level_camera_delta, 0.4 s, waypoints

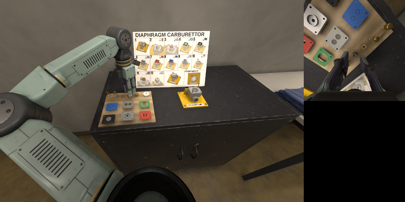R -119 369 448, 0 100 0, -74 0 68, 32. Camera 422, 0 71 71, 100 0 0

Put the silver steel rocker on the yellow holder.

R500497500500570500500
